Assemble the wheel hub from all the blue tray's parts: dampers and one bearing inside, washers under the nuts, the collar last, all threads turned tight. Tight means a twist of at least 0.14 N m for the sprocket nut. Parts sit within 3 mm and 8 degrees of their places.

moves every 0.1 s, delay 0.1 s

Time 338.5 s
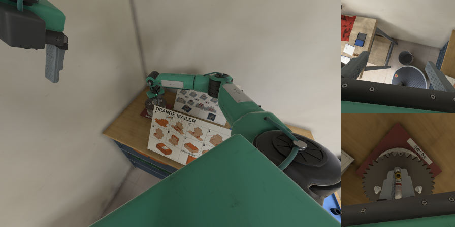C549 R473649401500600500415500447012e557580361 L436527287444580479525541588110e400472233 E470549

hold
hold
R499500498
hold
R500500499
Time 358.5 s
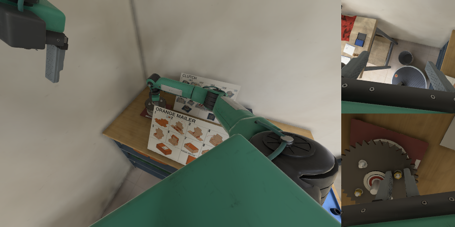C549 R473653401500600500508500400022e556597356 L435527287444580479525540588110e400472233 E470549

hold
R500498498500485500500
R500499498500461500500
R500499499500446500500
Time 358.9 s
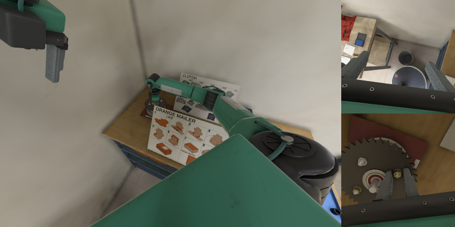C549 R473653401500600500525500403021e556596356 L436527287444580479525540588110e400472233 E470549

R500499499499442500500
R500499499499441500500
R500499499500441500500
R500498499500441500500
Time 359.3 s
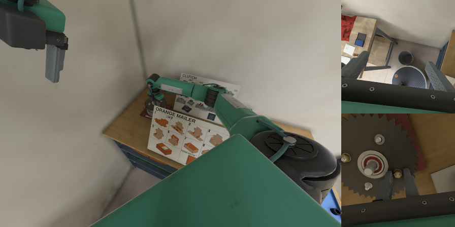C549 R473653401500600500590500456021e556592358 L435527287444580479525540588110e400472233 E470549

R501498498500441500500
R500498499500442500500
R500498499500441500500
R500499498500441500500
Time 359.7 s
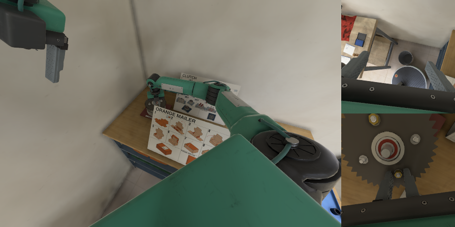C549 R473653401500600500591500540021e557589359 L436527287444580479525540588110e400472233 E470549

R500499499500441500500
R499499499500441500500
R500499498500441499500
R500499498500441499500
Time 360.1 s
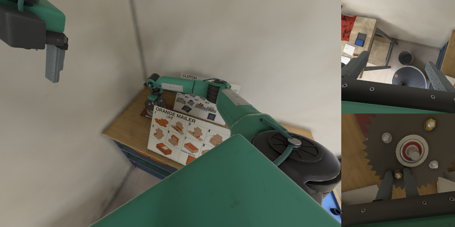C549 R473653401500600500528500596021e557586360 L435527287444580479525540588110e400472233 E470549

R500498499499441500500
R500498499499441500500
R500499499500441500500
R500499498500441500500
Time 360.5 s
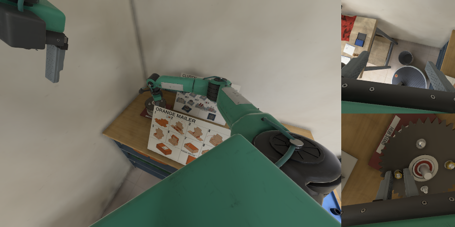C549 R473653401500600500454500589021e557584360 L436527287444580479525540588110e400472233 E470549

R500498498500441500500
R500499499500441499500
R500499499500441499500
R500499498499441499500
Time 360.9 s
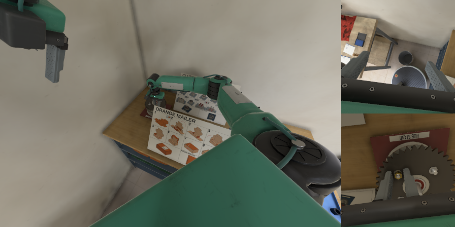C549 R473653401500600500401500511021e556582361 L436527287444580479525540588110e400472233 E470549

R500498499499442500500
R500498499500456500500
R500499499500479500500
hold
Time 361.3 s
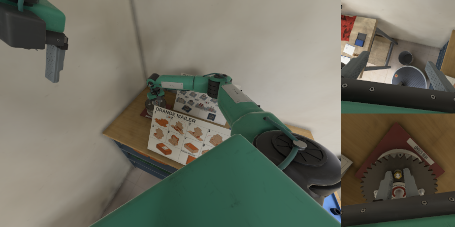C549 R473653401500600500416500446021e557580361 L436527287444580479525540588110e400472233 E470549

hold
hold
hold
R500499498500500500488
hold
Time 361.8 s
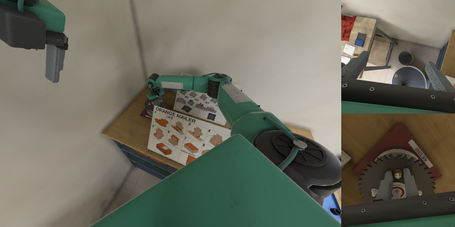C549 R473653401500600500418500442013e556580361 L436527287444580479525540588110e400472233 E470549

hold
hold
R500499498501506500496
R500499498501527500500
R500499498500547500500
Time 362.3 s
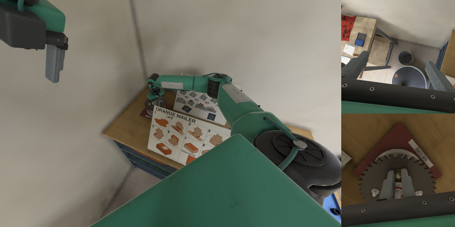C549 R473653401500600500417500445012e556580361 L436527287444580479525541588110e400472233 E470549

R500499498500557500500
R500499498500559500500
R500499498500559500500
R500499498501559500500
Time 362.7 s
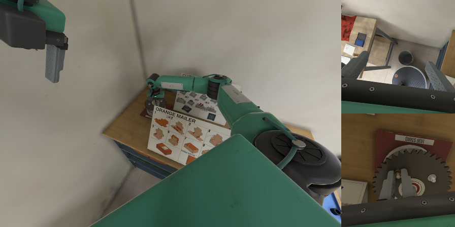C549 R473653401500600500402500518012e556582361 L436527287444580479525541588110e400472233 E470549

R500499498501558500500
R500499498501559501500
R500499498501559501500
R500499498500559500500
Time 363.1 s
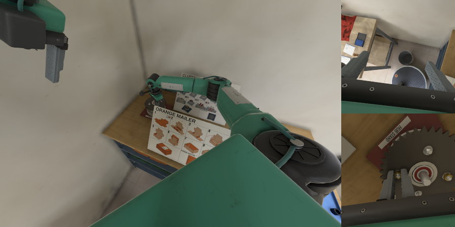C549 R473653401500600500450500587012e557584360 L436527287444580479525541588110e400472233 E470549

R500499498500560500500
R500499498500559500500
R500499498501558500500
R500499497501559500500
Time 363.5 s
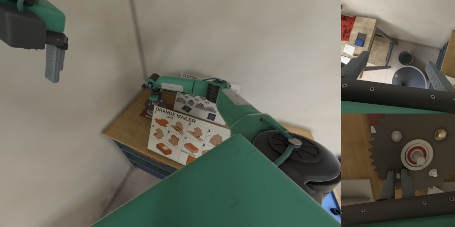C549 R473653401500600500535500594012e557587359 L436527287444580479525540588110e400472233 E470549

R500499497501559500500
R500499497500559500500
R500499497500559501500
R500499497500559501500
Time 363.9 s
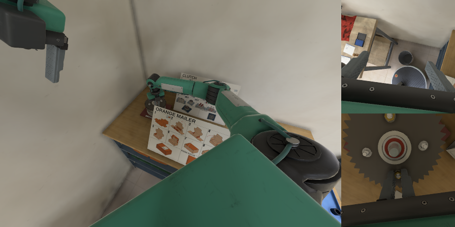C549 R473653401500600500594500534012e557590358 L436527287444580479525541588110e400472233 E470549

R499499497500559500500
R499499497500559500500
R499499497500558500500
R499499497500559500500
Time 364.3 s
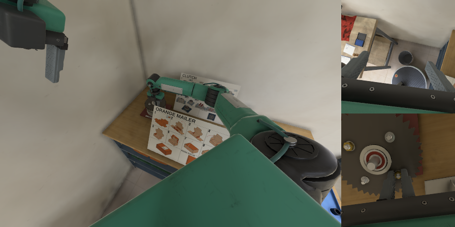C549 R473653401500600500580500440012e556594357 L436527287444580479525541588110e400472233 E470549

R499499497500559500500
R499499497500553501500
R499499497500532500500
R499499497500511500500
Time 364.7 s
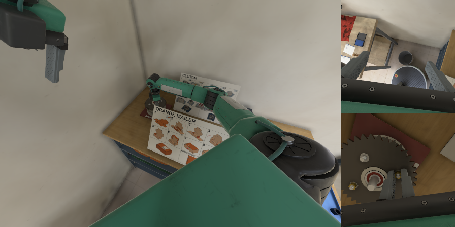C549 R473653401500600500519500402012e556596356 L436527287444580479525541588110e400472233 E470549

hold
hold
R500498498500500500500
hold
hold
hold
R500499498500500500500
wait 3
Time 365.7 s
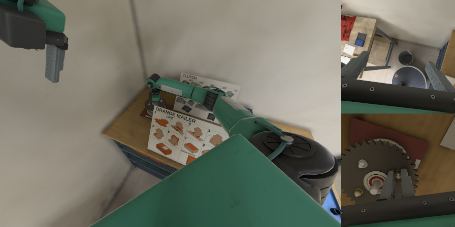C549 R473653401500600500509500400012e555597356 L436527287444580479525540588110e400472233 E470549

R500499498500500500510
R500498498500499500509
R499498498
hold
R499499498
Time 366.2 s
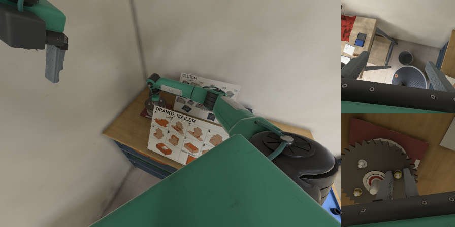C549 R473653401500600500509500400021e555597356 L436527287444580479525540588110e400472233 E470549

hold
R500499499500499500500
R500499499500482500500
R500499499500459500500
R500499499500446500500
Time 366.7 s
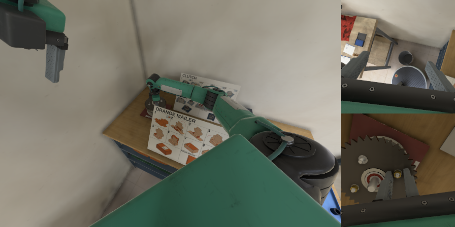C549 R473653401500600500528500404021e555597356 L435527287444580479525540588110e400472233 E470549

R500498499500442500500
R500498498500441500500
R500499498500441500500
R500498499500441500500
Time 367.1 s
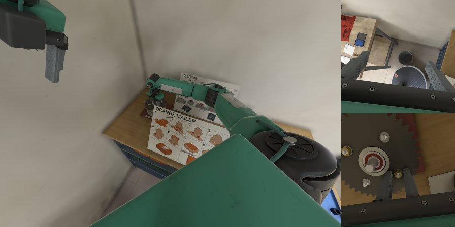C549 R473653401500600500591500458021e556593357 L435527287444580479525540588110e400472233 E470549

R500499499500441499500
R500499499500441499500
R500498499499442500500
R501498498499441500500
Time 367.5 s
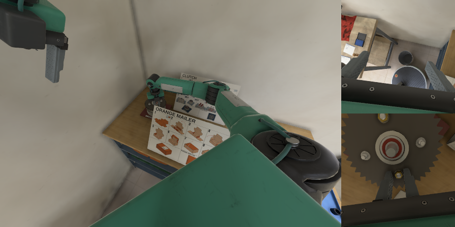C549 R473653401500600500590500543021e556590359 L435527287444580479525540588110e400472233 E470549

R500499498500441500500
R499499499500441500500
R500499499500441500500
R500498499500442500500
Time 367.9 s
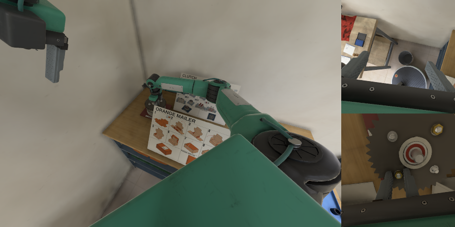C549 R473653401500600500525500597021e556587360 L436527287444580479525540588110e400472233 E470549

R500498498500441500500
R500498498500441500500
R500499498499441499500
R500499499499441499500
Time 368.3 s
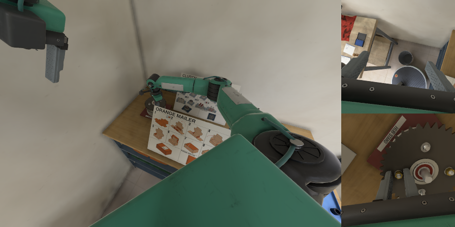C549 R473653401500600500442500582021e557584360 L436527287444580479525540588110e400472233 E470549

R500499499500441500500
R500499499500441500500
R500499499500441500500
R500499498500441500500
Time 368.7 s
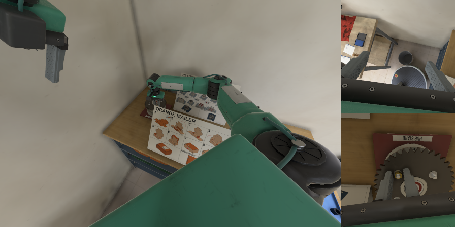C549 R473653401500600500400500497021e557582361 L436527287444580479525540588110e400472233 E470549

R500498498500442499500
R500498499500459499500
R500499499500482500500
hold
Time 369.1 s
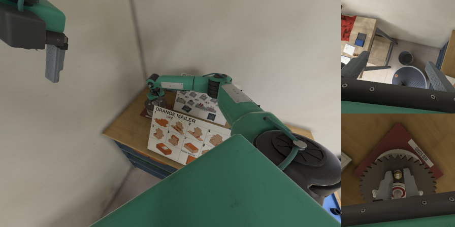C549 R473653401500600500418500443021e556580361 L436527287444580479525540588110e400472233 E470549

hold
R500498499500500500486
hold
hold
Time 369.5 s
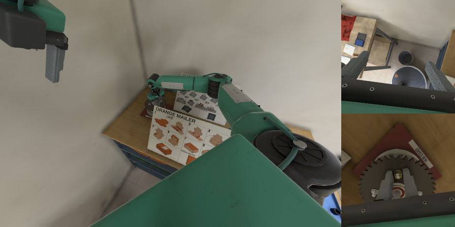C549 R473653401500600500419500441013e557580361 L436527287444580479525540588110e400472233 E470549

hold
R499499498500501500500
R499499498500517500500
R499499498500538500500
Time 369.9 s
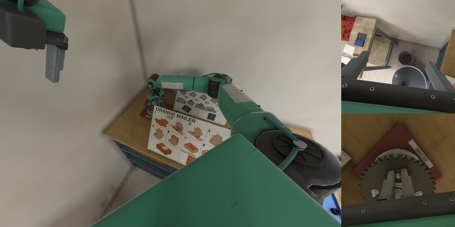C549 R473653401500600500414500449012e556581361 L435527287444580479525541588110e400472233 E470549

R500499498500551500500
R500499498500554500500
R500499498501554500500
R500499498501554500500
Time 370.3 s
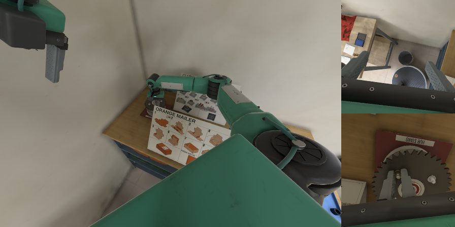C549 R473653401500600500401500515012e556582361 L436527287444580479525541588110e400472233 E470549

R500499498501554500500
R500499498500555501500
R500499498500554501500
R500499498501555500500
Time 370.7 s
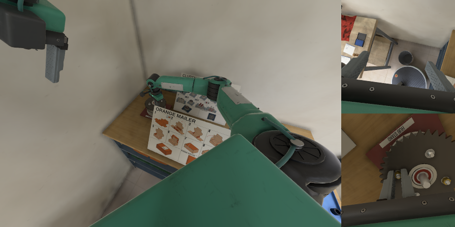C549 R473653401500600500442500582012e557584360 L436527287444580479525541588110e400472233 E470549

R500499498501555500500
R500499498500554500500
R500498498500554500500
R500498498500555500500
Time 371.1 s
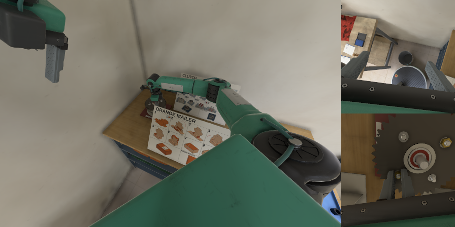C549 R473653401500600500529500596012e557587359 L436527287444580479525541588110e400472233 E470549

R500498498501555500500
R500498498501555500500
R500498498501554500500
R500498498501554500500
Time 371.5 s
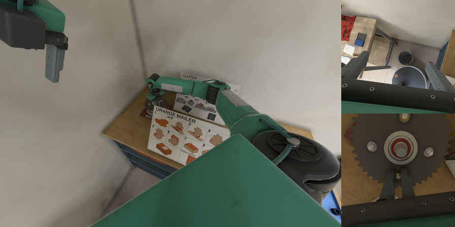C549 R473653401500600500585500553012e556589359 L436527287444580479525541588110e400472233 E470549

R500498498500543500500
R500498498500529501500
R500498498500519501500
R500498498500516500500
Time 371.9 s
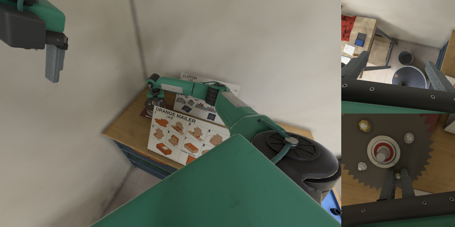C549 R473653401500600500600500500012e556591358 L436527287444580479525541588110e400472233 E470549

R500498498500516500500
R500498498500516500500
R500498498500516500500
R500498498500516500500
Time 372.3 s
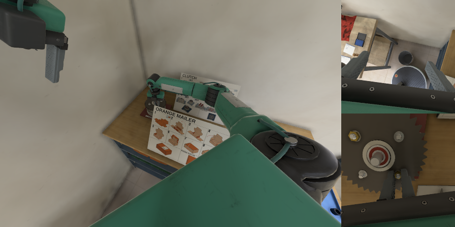C549 R473653401500600500597500474012e556592358 L436527287444580479525541588110e400472233 E470549

R499498498500517500500
R499498498500517500500
R499498498501516500500
R500498498501516500500
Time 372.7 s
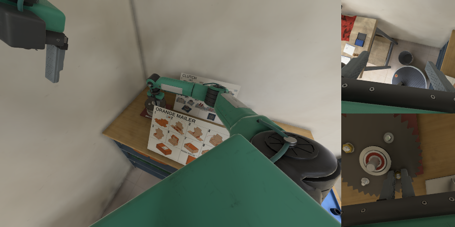C549 R473653401500600500589500454012e556593357 L436527287444580479525541588110e400472233 E470549

R500499498500497500500
hold
hold
hold
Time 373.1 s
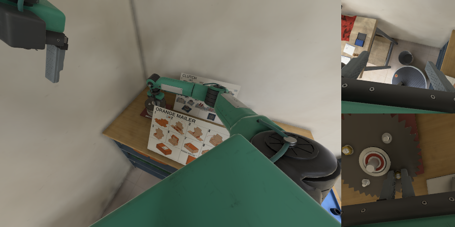C549 R473653401500600500588500453012e556593358 L436527287444580479525540588110e400472233 E470549

hold
R499499498500506500500
R499499498500512500500
R500499499500510500500
hold
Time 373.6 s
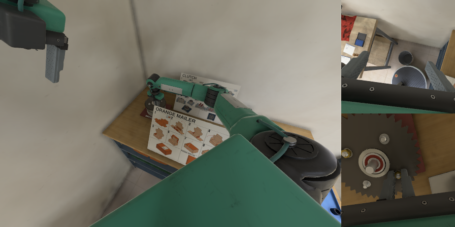C549 R473653401500600500583500445012e556593357 L435527287444580479525541588110e400472233 E470549

hold
R500499498500502500512
hold
R500498499
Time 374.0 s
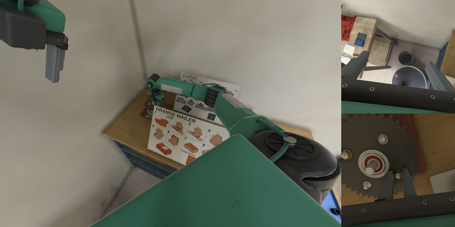C549 R473653401500600500582500443024e556593357 L436527287444580479525540588110e400472233 E470549

hold
hold
hold
R500498498
R500491498
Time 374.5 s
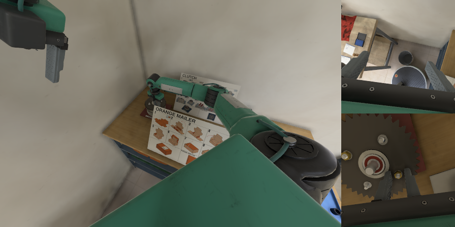C549 R473653401500600500582500443024e556593357 L436527287444580479525540588110e400472233 E470549

R502483498
R513476493500499500500
R528475487500497500500
R544483480500493501500
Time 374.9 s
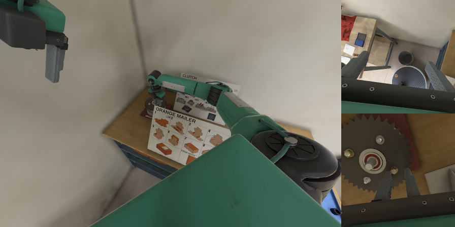C549 R477646399500600500583500444024e559591358 L436527287444580479525540588110e400472233 E470549

R556494475499490500500
R560500473499486500500
R560500474499483500500
R560500474500481500500
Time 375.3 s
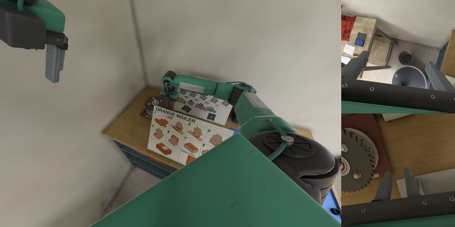C549 R500643390500600500591501458024e583588354 L435527287444580479525541588110e399472233 E470549

R560499473499480499500
R560499472499480499500
R561499473499480500500
R561499473500480500500
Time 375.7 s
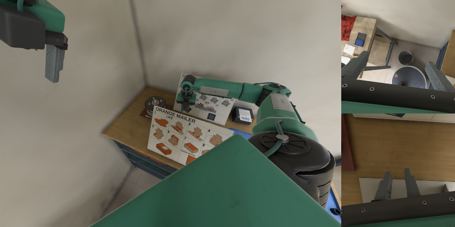C549 R526643379500600500599500487024e608581343 L435527287444580479525541588110e399472233 E470549

R560499473500481500500
R560499473499481500500
R559499474499481500500
R560499474500480500500
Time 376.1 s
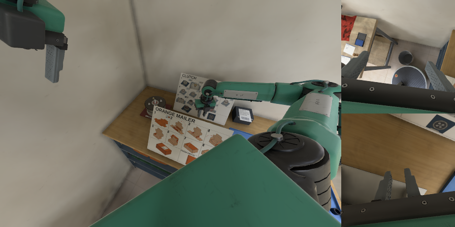C549 R552643369500600500599500515024e628567326 L435527287444580479525541588110e399473234 E470549

R560499473500480499500
R561499473499480499500
R559498474499481500500e516458457
R559498474500481500500e512462456
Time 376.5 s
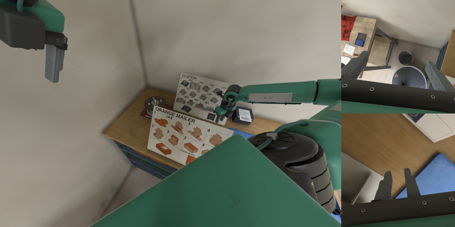C549 R581644357500600499589500546024e642543303 L435527287444580479525541588110e399473234 E470549

R560499474500480500500
R560499473500480500500
R561498473500480500500
R560499473500480500500e500475466
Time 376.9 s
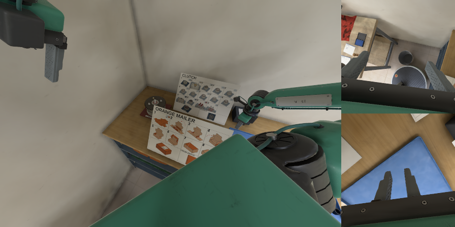C549 R603643347500600500574500567024e644530289 L435526287444580479525541588110e399473234 E470549

R560499474500480500500e500482468
R560499474500480500500e500487470
R560499473500480499500e500492470
R559499473500480499500
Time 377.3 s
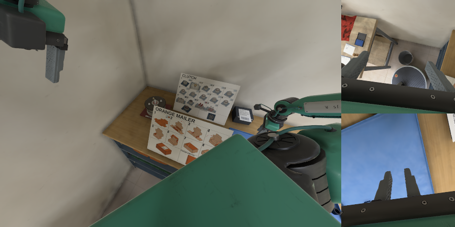C549 R629644337499600500551500586024e644522275 L435527287444580479525540588110e398473234 E470549

R559499473499480499500
R559498473499480500500e503507472
R560500473500480500500e504513471
R560504473500480500500e505519475
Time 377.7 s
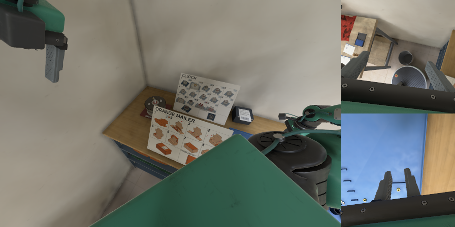C549 R655644326499600500525500597024e644522262 L435527288444580479525541588110e398473234 E470549

R558510474500480499500e506524481
R552523477500482499500e508530491
R543536480499486500500e509537499
R529546487499490500500
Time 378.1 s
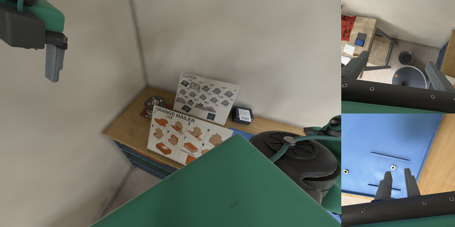C549 R681654315499600500496500600024e648537254 L435527288444580479525540588110e398473235 E470549

R516548493500493499500
R506536497
R501522498
R500509498
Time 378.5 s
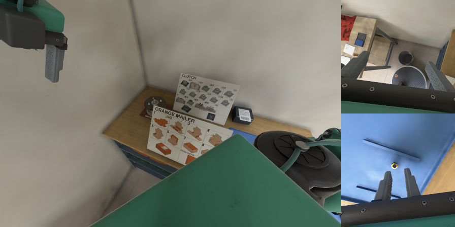C549 R685669313499600500490500600024e649547257 L435527288444580479525541588110e398473234 E470549

R499502499
hold
hold
R499503497
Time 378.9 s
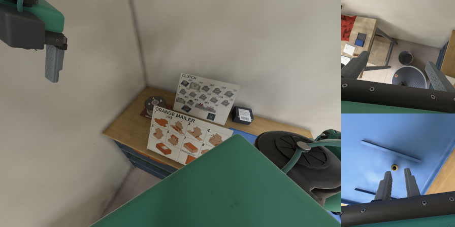C549 R685671314500600500490500600024e650549259 L435527288444580479525540588110e398473234 E470549

R498506495
R497510495
R497511495
R498510496
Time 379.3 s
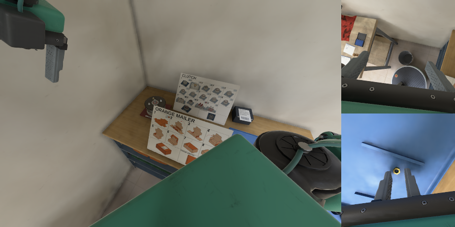C549 R685675312500600500490500600024e650551260 L435527288444580479525540588110e398473234 E470549

R499507498
hold
hold
hold
